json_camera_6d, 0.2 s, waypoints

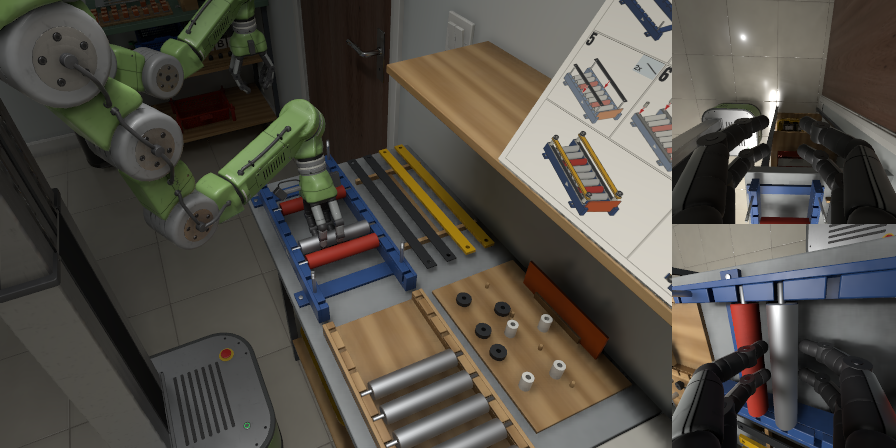R -19 26 1072, 19 91 36, -33 -29 90, 34, tips 18 -25 146, 18 25 146, -18 25 147, -18 -24 147. L -225 -388 1355, 4 73 68, 92 -29 26, 33, tips 18 25 147, 18 -25 147, -18 -25 147, -18 25 147. Base. Camera 799, -5 -73 -68
{"right": {"position": [-0.019, 0.026, 1.072], "rotation": [-0.924, 0.293, -0.244, -0.329, -0.287, 0.900], "gripper": 0.034, "thumb": [0.018, -0.025, 0.146], "index": [0.018, 0.025, 0.146], "middle": [-0.018, 0.025, 0.147], "ring": [-0.018, -0.024, 0.147]}, "left": {"position": [-0.225, -0.388, 1.355], "rotation": [-0.387, -0.616, 0.686, 0.921, -0.294, 0.255], "gripper": 0.033, "thumb": [0.018, 0.025, 0.147], "index": [0.018, -0.025, 0.147], "middle": [-0.018, -0.025, 0.147], "ring": [-0.018, 0.025, 0.147]}, "base": [0.000, 0.000, 0.000]}

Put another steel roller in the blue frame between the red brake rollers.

{"right": {"position": [-0.020, 0.015, 1.067], "rotation": [-0.924, 0.294, -0.244, -0.328, -0.287, 0.900], "gripper": 0.035, "thumb": [0.018, -0.025, 0.146], "index": [0.018, 0.025, 0.146], "middle": [-0.018, 0.026, 0.147], "ring": [-0.018, -0.025, 0.147]}, "left": {"position": [-0.225, -0.388, 1.355], "rotation": [-0.387, -0.616, 0.686, 0.921, -0.294, 0.255], "gripper": 0.033, "thumb": [0.018, 0.024, 0.147], "index": [0.018, -0.024, 0.147], "middle": [-0.018, -0.024, 0.147], "ring": [-0.018, 0.024, 0.147]}, "base": [0.000, 0.000, 0.000]}
